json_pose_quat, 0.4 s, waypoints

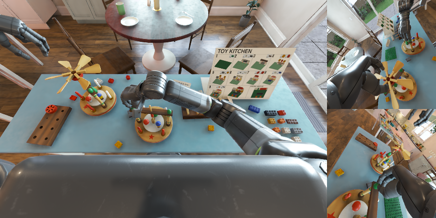R 324 146 226, 4 8 -100, 36 93 9, 0, tips 16 43 122, 24 58 125, 5 53 124, -10 41 62, -22 39 56. L 430 469 423, 0 0 -100, -42 91 0, 44, tips 15 -17 124, 24 -76 125, 6 -76 126, -10 -40 66, -21 -39 60. Base. Head 0 62. Camera 54 2 705, 47 0 -88, 0 -100 0
{"right": {"position": [0.324, 0.146, 0.226], "rotation": [0.011, 0.183, 0.982, 0.042], "gripper": 0.000, "thumb": [0.016, 0.043, 0.122], "index": [0.024, 0.058, 0.125], "middle": [0.005, 0.053, 0.124], "ring": [-0.010, 0.041, 0.062], "little": [-0.022, 0.039, 0.056]}, "left": {"position": [0.430, 0.469, 0.423], "rotation": [0.001, 0.216, -0.976, 0.001], "gripper": 0.044, "thumb": [0.015, -0.017, 0.124], "index": [0.024, -0.076, 0.125], "middle": [0.006, -0.076, 0.126], "ring": [-0.010, -0.040, 0.066], "little": [-0.021, -0.039, 0.060]}, "base": [0.000, 0.000, 0.000], "head": [0.002, 1.083]}

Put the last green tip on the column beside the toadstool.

{"right": {"position": [0.324, 0.148, 0.230], "rotation": [0.007, 0.184, 0.982, 0.031], "thumb": [0.016, 0.043, 0.123], "index": [0.023, 0.055, 0.124], "middle": [0.006, 0.053, 0.125], "little": [-0.021, 0.039, 0.056]}, "left": {"position": [0.432, 0.469, 0.423], "rotation": [0.001, 0.217, -0.976, 0.002], "thumb": [0.015, -0.016, 0.124], "index": [0.024, -0.075, 0.125], "ring": [-0.010, -0.040, 0.065], "little": [-0.021, -0.040, 0.059]}, "head": [0.003, 1.076]}
